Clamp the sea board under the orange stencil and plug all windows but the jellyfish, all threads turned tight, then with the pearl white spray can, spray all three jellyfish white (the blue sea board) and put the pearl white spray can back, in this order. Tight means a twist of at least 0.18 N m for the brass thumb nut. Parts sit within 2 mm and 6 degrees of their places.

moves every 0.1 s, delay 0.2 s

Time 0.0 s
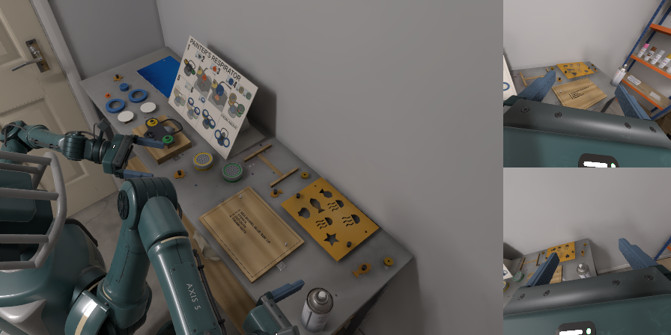C550 R532658303575538553557501418110e458632341 L439691415598516491492495400110e322707454

hold
L500499500
L501496501499500498500
L503491503498499496500e501498500
L504485505497499494500e501496500
L505479506497500491500e500495500
L505474506496500489500e500492500
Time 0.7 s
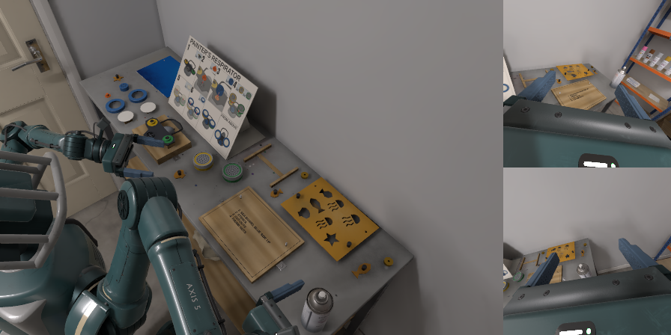C550 R532658303575538553557501418110e458632341 L440688416599512492493493401110e322706454

L504469506495501487500e499491500
L503464505495503486500e500491500
L502463503496505486500e500489500
L500462500497507486500e500488500
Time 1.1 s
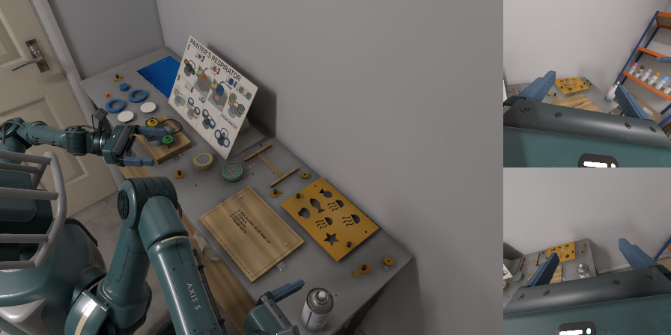C550 R532658303575538553557501418110e458632341 L442678418600497491491489401110e322703454

L497463496498510487500e498489500
L495467493499512489500e499486499
L494473489501514492500e499486499
L493481487503516497500e498487499
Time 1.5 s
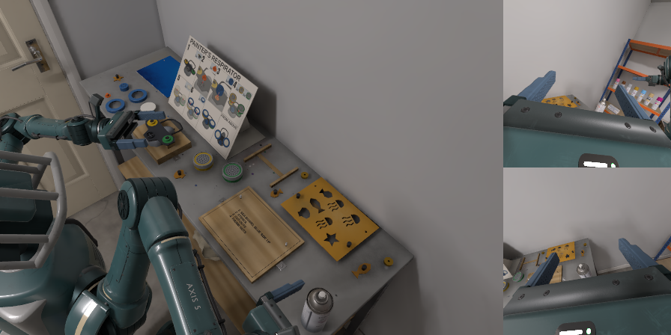C550 R532658303575538553557501418110e458633341 L442662418595477481477487403110e322698454

L493491487505516502500e497485498
L494502490507515508500e497482497
L494511494509513514500e497483497
L495520501510509520500e497485497
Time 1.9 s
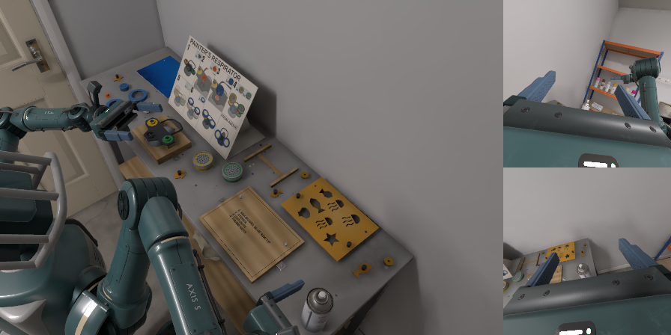C550 R532658303575538553557501418110e458632341 L439654412586475456453493412110e321689453

L496528511509504525500e497484496
L496533522509498529500e496482495
L494535533509492531500e496483495
L490534544508485532500e496482494
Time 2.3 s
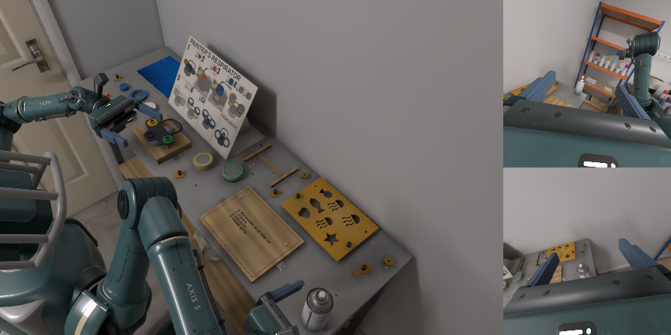C550 R532658303575538553557501418110e458632341 L437664415584509446447489416110e319683451

L486531553506479531500e495484494
L481526559505474529500e496485494
L475520562505470527500e496486494
L470512563504466524500e496487494
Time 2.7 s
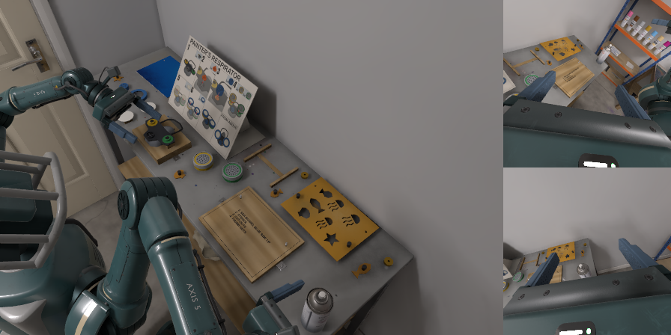C550 R532658303575538553557501418110e458632341 L433676432581548465471480406110e318677449

L466506562504465520500e496488494
L464500557503465516500e496489494
L463496551503466512500e497490495
L463493544503468509500e497491495
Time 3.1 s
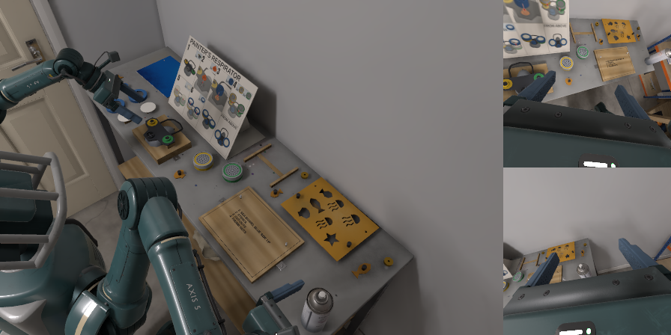C550 R532658303575538553557501418110e458633341 L421682459566575505525485404110e316672447

L465492536503471507500e497492496
L469491528503475505500e498494497
L475492522503480504500
L480494516502485503500
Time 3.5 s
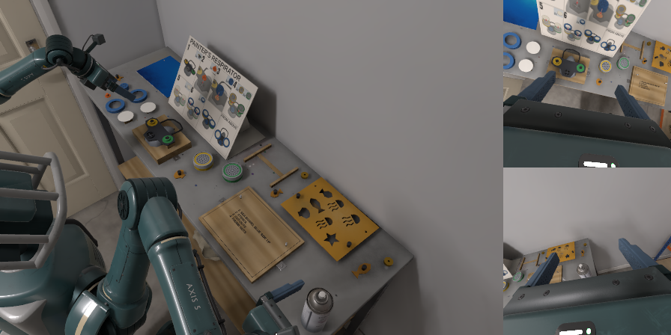C550 R532658303575538553557501418110e458632341 L403679480542583538571496430110e314668444

L487495509501490501500
L494497504501495500500
hold
hold
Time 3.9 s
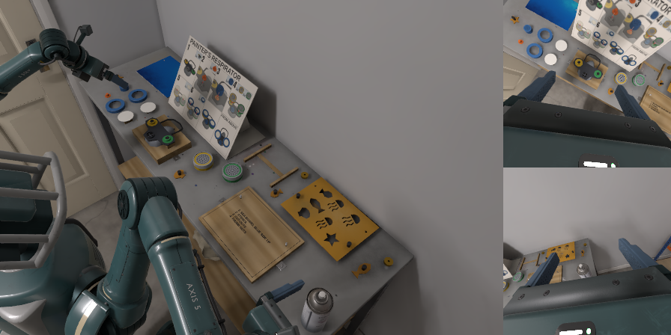C550 R532658303575538553557501418110e458632341 L395676486531583547584499446110e313666444

hold
hold
R500498500 L500499500
R500493500e500494500 L500493500e501494501
R500486500e500485500 L500485500e501486501
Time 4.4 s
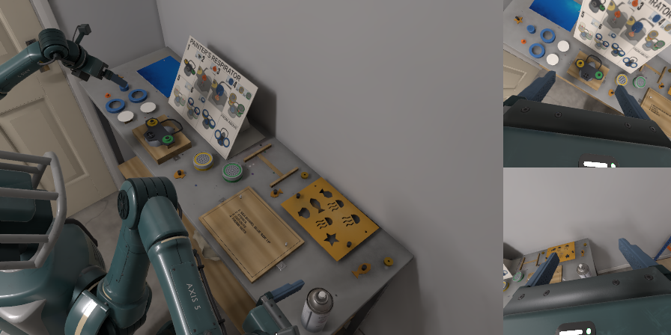C550 R532658303575538553557501418110e458632341 L395676486530582548584500446110e313666444

R500479500e500479500 L500479499e501479500
R500474500e499478500 L500474500e502476499
R500474500e499479500 L500475500e502477499
R500479500e500480500 L500479500e501479500
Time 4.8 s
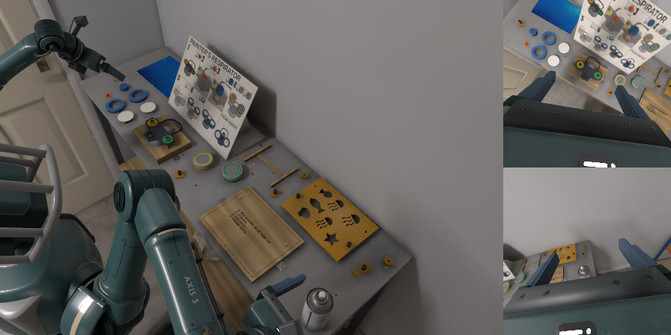C550 R532651303575538553557501418110e457627341 L395669486530582548584500446110e314661444

R500480500e500480500 L500480500e501480500
R500481500e500480500 L500481500e500481500
R500481500e500480500 L500481500e500480500
R500481500e500480500 L500481500e500480500
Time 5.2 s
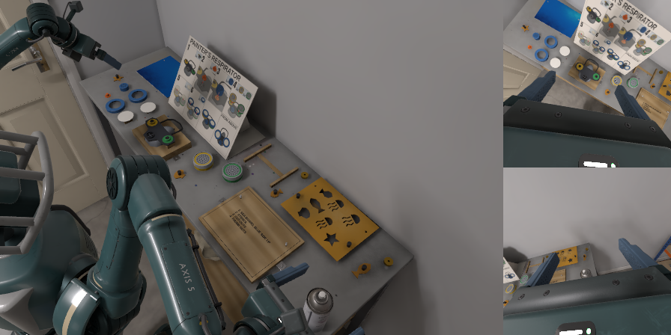C550 R532640303575538553557501418110e457616341 L395658486530582548584500446110e314650443

R500483500e501480500 L500483500e499481501
R500490500e502484500 L500490500e498486501
hold
hold
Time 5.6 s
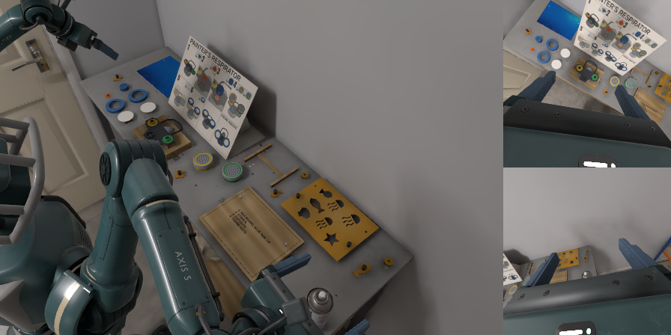C550 R532633303575538553557501418110e457609341 L395651486531582548584500446110e314643444

hold
hold
hold
R501501498499503501500 L505503500
R503503496497506503500 L510509500
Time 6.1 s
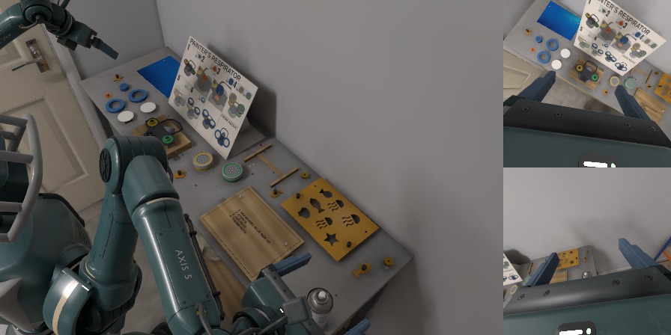C550 R532633303575538553557501418110e458607341 L395651486530582548584500446110e314642444

R505505495494510505500 L516516500
R506507492492513506500 L521520499
R506507491491515506500 L523523499
R506505490491516505500 L524524499
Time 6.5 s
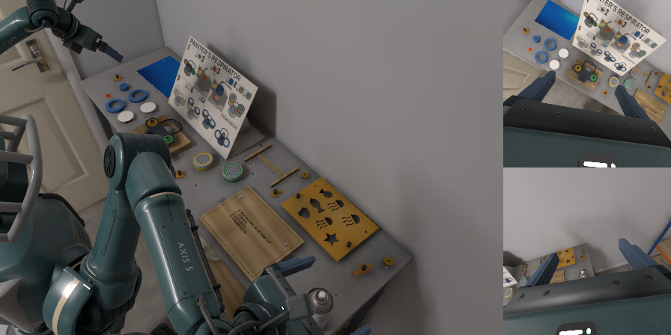C550 R533635301578544545550500413110e459609345 L399655486531582548584500446110e316642445

R505503490491517504500 L524524499
R503502490491517504500 L523524499500499500460
R502500491490516503500 L523524499
R502497491490516502500 L523525499
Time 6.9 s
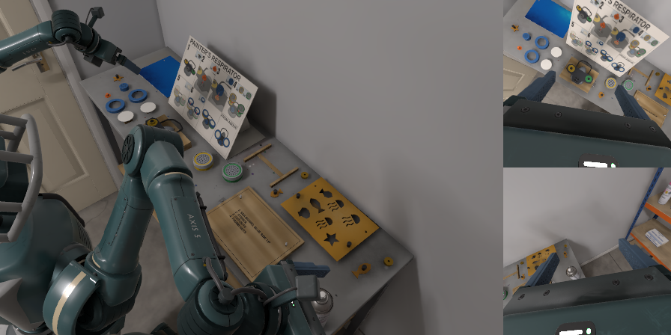C550 R536637297582554519529491405110e462616355 L409665486531583547584500446110e322645447

R502496492490517500500 L523525499
R500494494489517499500 L523525499
R499493495489516499500 L523525499
R499491496489515498500 L522525499
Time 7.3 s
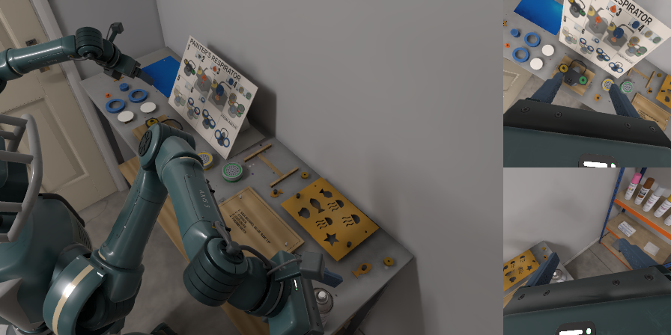C550 R536636293581557486502475403110e465629368 L421677485530583547585500447077e331648450

R499490498489515497500 L522524499
R498489500489515497500 L522525499
R497489502488515496500 L522525500501500500500e519505500
R497488504487514495500 L522525499
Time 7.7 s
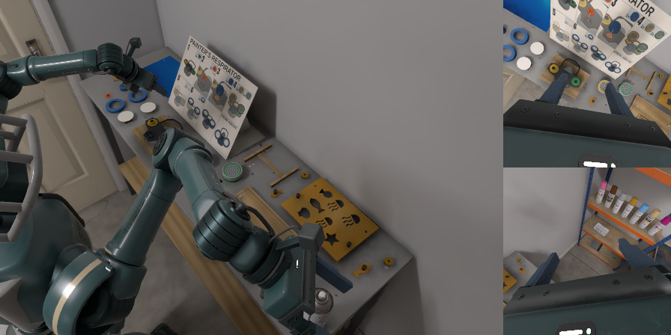C550 R536632291576550459479459411110e467642376 L430688484530583547585499447070e340652451

R496488506487514495500 L522525499
R495488507487514495500 L522526499
R495489509487514495500 L522526499
R494491510488513495500 L521525499
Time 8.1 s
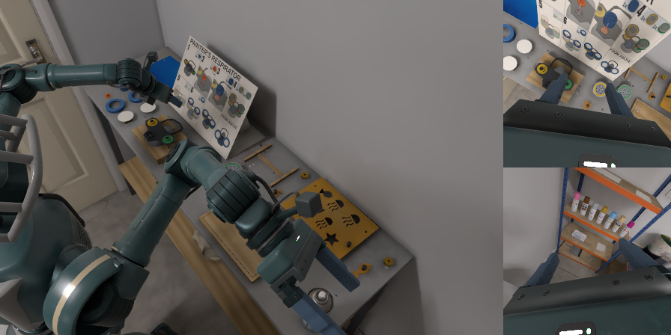C550 R534627293569537438460448425110e469653380 L439698484530582548585500447070e347654451

R493492512488514495500 L521526499
R492493512488514496500 L521526499
R491495512488515496500 L521526499
R490496511488515496500 L521526499
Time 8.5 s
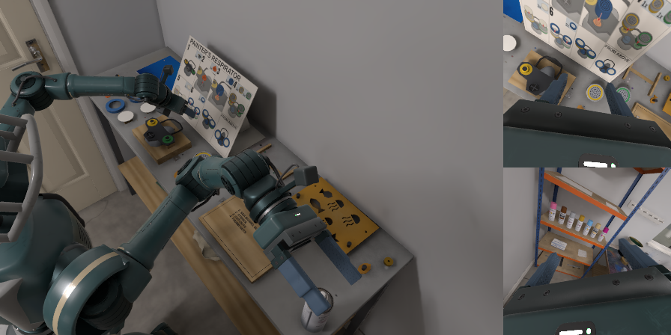C550 R531623297556518419442439446110e472670382 L448710484530583548584500446070e356660450

R488497511489515496500 L520525499
R486497510490515495500 L518523499
R485497510490516495500 L513516500
R484498510490516495500 L507510500
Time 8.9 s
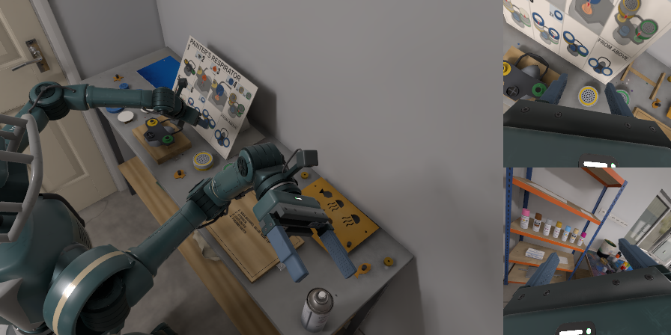C550 R527621303538500407429436471110e476685379 L457721483530583547584500447070e366667448

R483498510490516494500 L503504500
R482497511489515494500
R482497512490515494500
R482498513490515493500
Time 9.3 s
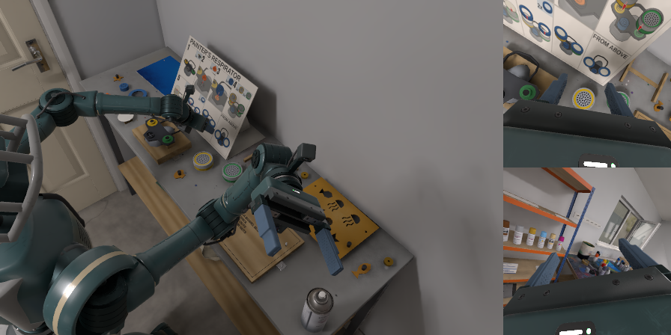C550 R520619307514483403420440499110e481697372 L461726483531583547584500446070e370670446

R482498513490515493500
R482498514490515493500
R481498515489515492500
R481499517489515492500
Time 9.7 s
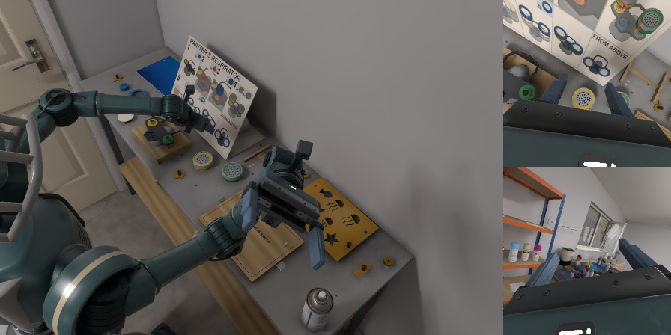C550 R511618314487466407417452529110e487706362 L461726483531582548584499446070e370670446

R481499517490515493500
R482500518490514493500
R483501519489514492500
R483501520489515492500
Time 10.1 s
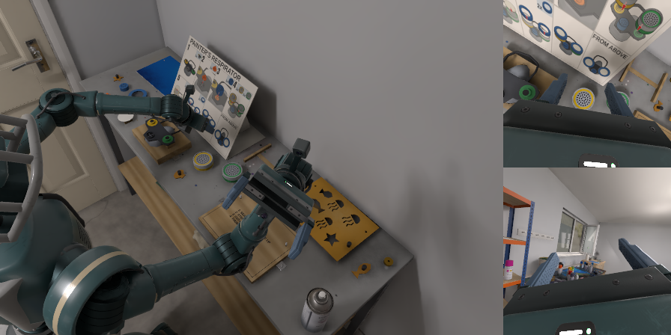C550 R503618321463455419422468554110e491710354 L461726483531582548584499446070e370670447

R483501521489515493500
R484502522490515493500
R485503523490515493500
R486504523490515493500
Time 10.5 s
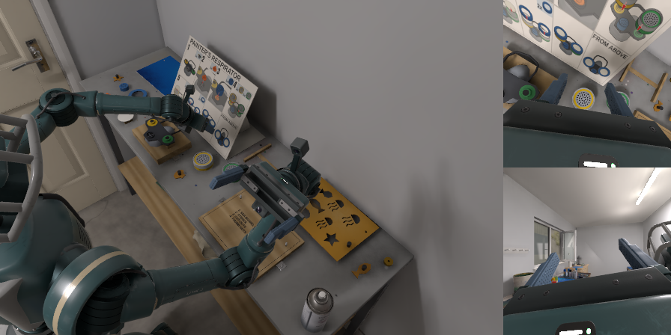C550 R496618329444449435432484571110e493711347 L461726483531582548584499446070e370670447

R487505524490515492500
R488505524491515492500
R489507525491516492500
R490508526491516493500
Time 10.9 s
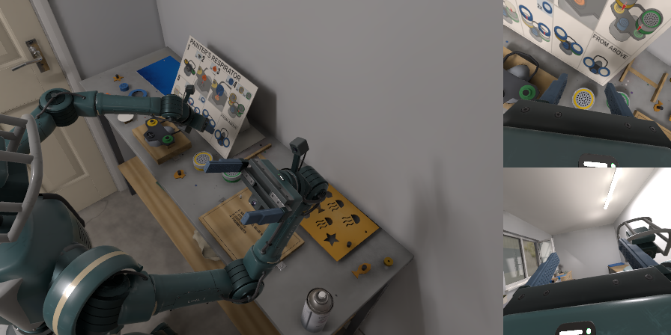C550 R489620340424448460451505587110e497711338 L461726483531582548584499446070e370670447

R491509526491516492500
R492509527491516492500
R494510527492516492500
R496511527492515491500
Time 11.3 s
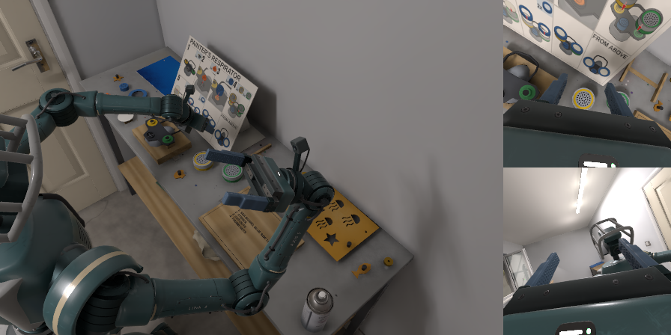C550 R486623350413453483471519594110e499710332 L461726483531582548584499446070e370670446

R497513528492515491500
R498514528492515491478
R500515529492516491500
R501515529492516490500
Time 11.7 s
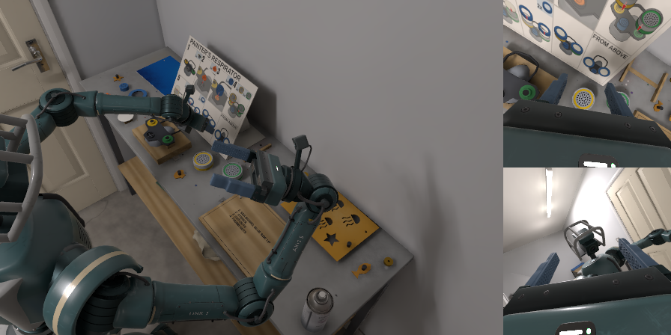C550 R483629364407466512500534594109e502707325 L461726483531582548584499446070e370670447

R502517529492515490500
R502516527492513491500
R502510517495508494500
R501504505
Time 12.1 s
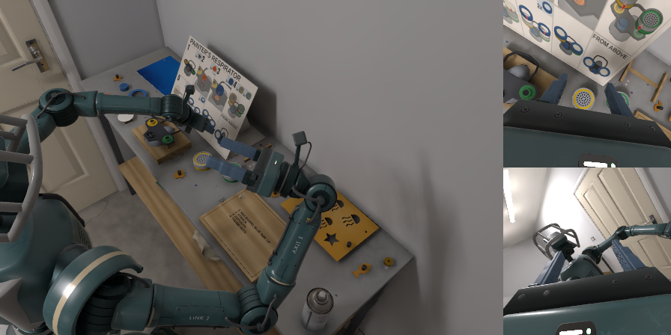C550 R484635375408481534523542588088e504705321 L461726483531582548584499446070e370670446

hold
hold
hold
hold
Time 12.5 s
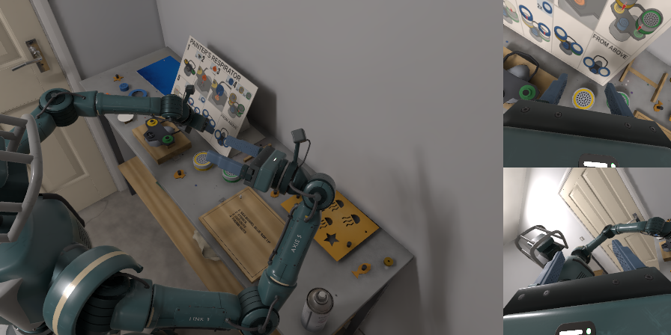C550 R485638379410487541531545584088e504703319 L461726483531582548584499446070e370670446

R502509513496506496500
R504518526492512492500
R505522531490514490500
R506523530489513490500
R507525530489513490500
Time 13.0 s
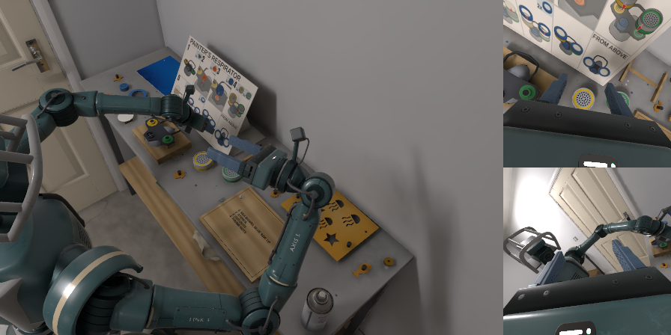C550 R485642384413495549541547578088e505702318 L461726483531582548584499446070e370670446

R507526530489513490500
R506528531489513491500
R506528531489513491500
R506529530489513490500
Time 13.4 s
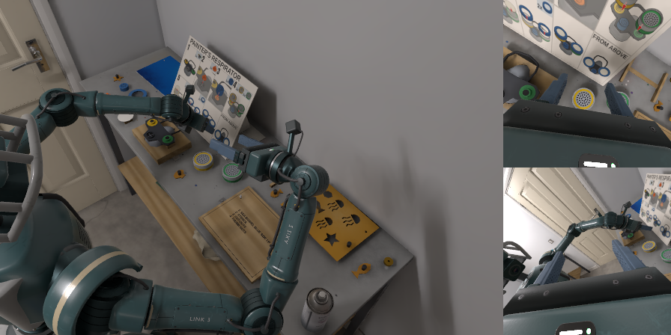C550 R488654399427519565564551557088e506697316 L461726483531582548584500446070e370670446

R505528529489513490500
R504529530490514490500
R504529530490513489500
R504529529491513489500
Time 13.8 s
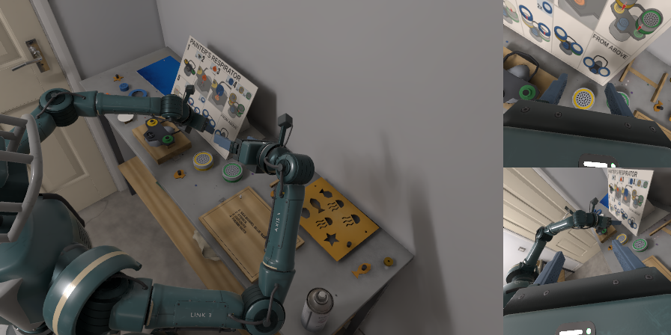C550 R490665411442537572579549538088e507695318 L461726483531582548584500446070e370670446

R503527529493513488500
R501526528494513487500
R500523526495512487500
R500517520497510490500
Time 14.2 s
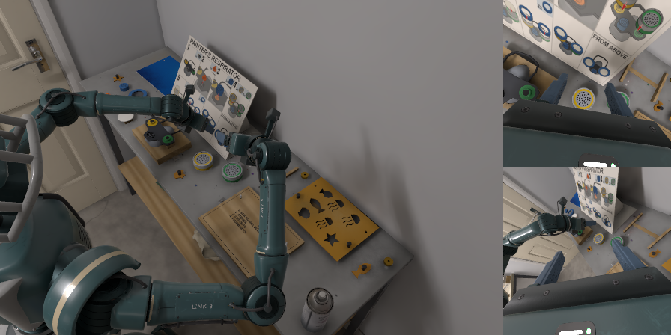C550 R492679425468557576593535513088e507693325 L461726483531582548584500446070e370670446

R500511513499507493500
R501505506
hold
hold
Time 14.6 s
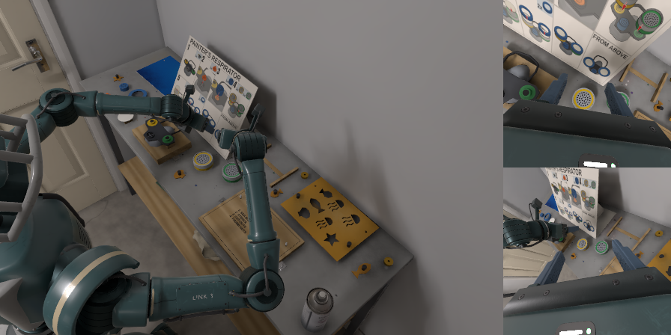C550 R492685433485563576597524500088e506693329 L461726483531582548584499446070e370670446

hold
hold
hold
L500501500
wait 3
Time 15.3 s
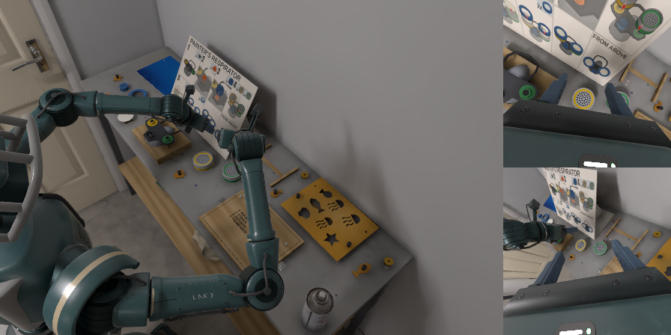C550 R492685433486563577597523500088e506693329 L461726483531582548584499446070e370670446

B501501500
B503505500
B505510501
B508515502
B511519502
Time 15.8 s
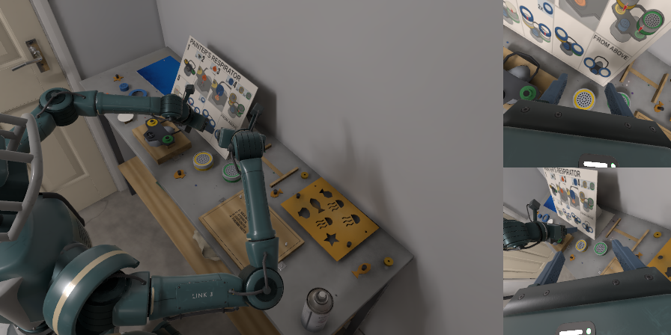C550 R491686435485563577597523500088e505693331 L460726485531582548584500446070e369670449

B514524502
B516528502
B518531502
B520533503
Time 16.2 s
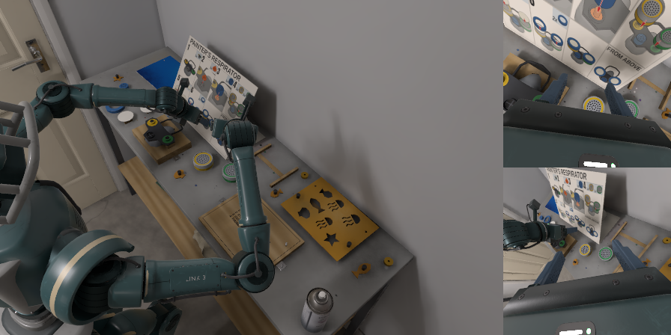C550 R485686446485563577597523500088e500693342 L454726496530582548585500447070e363670459

B521535503
B521536503
L499500500 B521537503
B521537503
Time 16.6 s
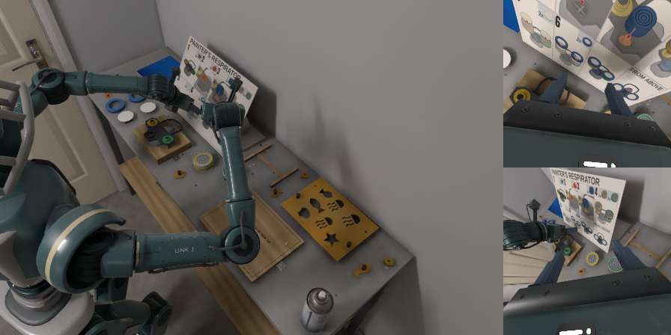C550 R477686460484563576597523501088e494693354 L446726510530582548585500448070e356670470

B521536503
B520534503
B518532503
B516529502
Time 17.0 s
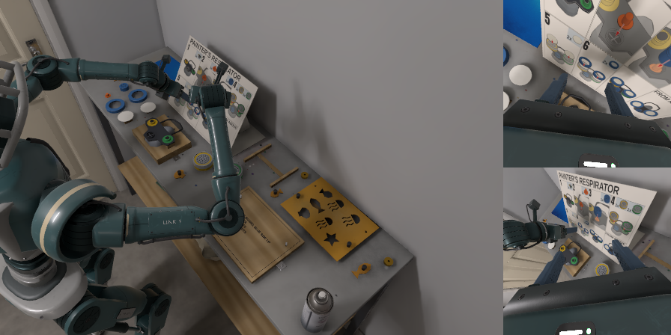C550 R468686478484563576597523502088e485693372 L435726527530582548586499449070e346670486

B514525502
B513521502
B510517502
B507512501
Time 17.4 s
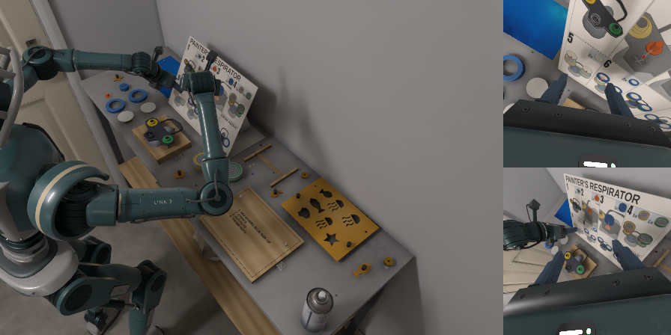C550 R459685492483563576597523503088e477693388 L427726541529582548586499449070e337670501

B504508500
hold
B502503501
B505508501
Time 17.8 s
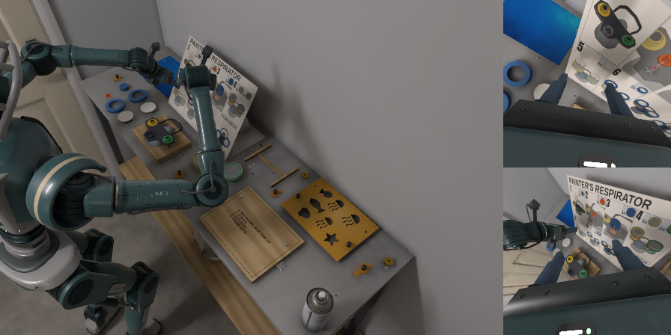C550 R457686496483563576597523503088e475693392 L424726544529582548586499449070e334670505

B509514501
L499501502 B512519502
B515523503
B517527503
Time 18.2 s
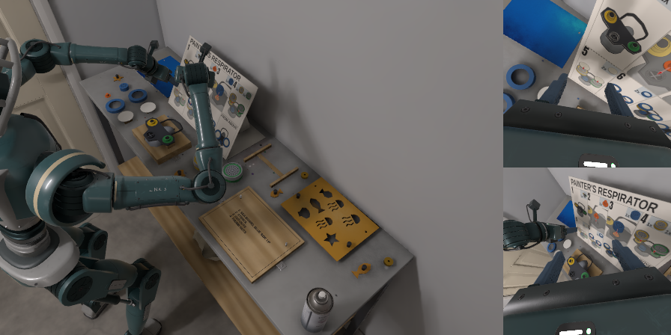C550 R454685501483563576597523503088e472693398 L421726550529582549586500450070e331670510

B520531503
B521533503
B522535503
B523536503
